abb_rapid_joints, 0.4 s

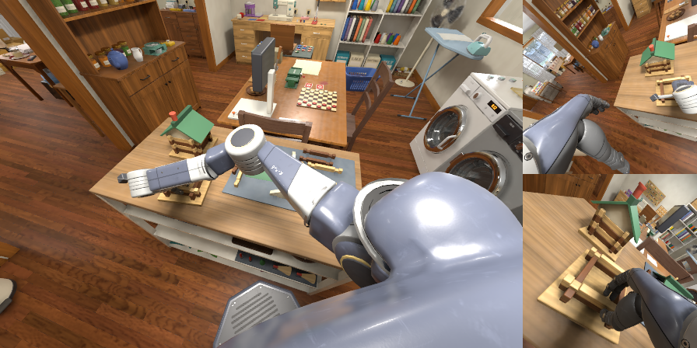R joints -15 80 -105 47 53 -81 109, 595 56 67, 4 -1 -100, 81 -59 4, 22, tips 14 28 124, 24 65 125, 6 66 126, -10 41 61, -22 40 55. L joints 61 94 -41 97 78 -107 30, 465 306 427, 0 0 -100, -100 0 0, 96, tips 15 12 123, 21 -106 124, 4 -106 125, -13 -107 122, -28 -104 102. Torso joints 631. Base. Head -28 51. Camera 101 -34 646, 55 -30 -78, -47 -88 0
T_ROB_R: MoveAbsJ [-14.9,79.9,-105.3,47.3,53.4,-80.8,109.1], vmax, fine, tool0;
T_ROB_R: g_MoveTo 22.4;
T_ROB_R: Set_thumb [14.4,28.0,124.4];
T_ROB_R: Set_index [24.1,65.3,125.3];
T_ROB_R: Set_middle [6.1,65.6,125.6];
T_ROB_R: Set_ring [-9.8,40.7,61.0];
T_ROB_R: Set_little [-22.0,40.2,55.1];
T_ROB_L: MoveAbsJ [61.0,94.3,-41.2,97.3,78.3,-107.2,29.9], vmax, fine, tool0;
T_ROB_L: g_MoveTo 96.0;
T_ROB_L: Set_thumb [15.1,12.0,123.1];
T_ROB_L: Set_index [21.1,-105.7,124.2];
T_ROB_L: Set_middle [4.0,-106.2,125.3];
T_ROB_L: Set_ring [-12.5,-106.9,121.5];
T_ROB_L: Set_little [-28.1,-104.4,102.2];
Set_torso [631.0];
Set_base [0.0,0.0,0.0];
Set_head [-28.2,51.3];

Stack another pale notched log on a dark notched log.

T_ROB_R: MoveAbsJ [-10.4,84.4,-105.4,55.7,55.4,-84.3,110.2], vmax, fine, tool0;
T_ROB_R: g_MoveTo 22.6;
T_ROB_R: Set_thumb [14.5,28.0,124.4];
T_ROB_R: Set_index [24.1,65.1,125.3];
T_ROB_R: Set_middle [6.0,65.0,125.5];
T_ROB_R: Set_ring [-9.8,40.3,65.9];
T_ROB_R: Set_little [-21.6,38.9,58.4];
T_ROB_L: MoveAbsJ [60.8,94.9,-40.9,96.8,78.5,-107.4,30.0], vmax, fine, tool0;
Set_torso [627.3];
Set_base [-0.1,0.1,0.0];
Set_head [-28.1,51.2];
